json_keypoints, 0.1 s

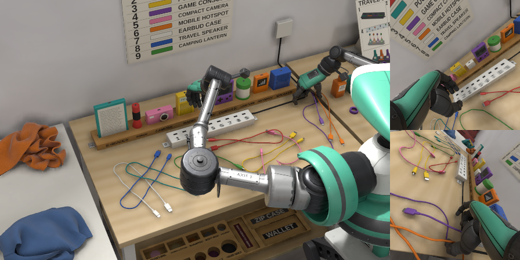R 652 -181 18, -1 0 -100, 23 97 0, 43, tips 15 7 119, 15 87 120, 6 44 74, -10 40 66, -21 39 59. L 588 277 195, 0 1 -100, -100 0 0, 24, tips 15 -28 124, 21 -66 126, 4 -67 125, -12 -67 122, -28 -69 109. Base. Camera -632 865 1324, 67 -30 -67, -41 -91 1
{"right": {"points": [652.9, -180.8, 137.7, 644.9, -211.7, 17.9, 659.3, -150.3, 17.6], "thumb": [15.0, 7.3, 119.2], "index": [15.0, 86.8, 120.4], "middle": [6.4, 43.8, 73.8], "ring": [-9.8, 40.4, 66.1], "little": [-21.3, 38.7, 59.3]}, "left": {"points": [587.9, 275.4, 315.3, 566.1, 276.7, 195.3, 610.0, 276.6, 195.4], "thumb": [15.2, -27.6, 124.1], "index": [20.9, -66.2, 125.6], "middle": [4.1, -66.8, 124.9], "ring": [-12.4, -67.3, 121.6], "little": [-27.7, -68.7, 109.5]}, "base": [0.0, 0.0, 0.000]}

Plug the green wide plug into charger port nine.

{"right": {"points": [653.1, -180.8, 145.0, 645.1, -211.7, 25.2, 659.6, -150.3, 24.9], "thumb": [15.2, 7.2, 119.2], "index": [15.4, 87.5, 120.3], "middle": [6.4, 43.8, 73.9], "ring": [-9.9, 40.4, 66.2], "little": [-21.1, 38.7, 59.3]}, "left": {"points": [587.8, 275.5, 315.4, 565.9, 276.8, 195.4, 610.1, 276.7, 195.4], "thumb": [15.3, -27.0, 124.6], "index": [20.9, -66.4, 125.3], "middle": [4.1, -66.9, 124.9], "ring": [-12.4, -67.6, 121.7], "little": [-27.6, -68.5, 109.5]}}
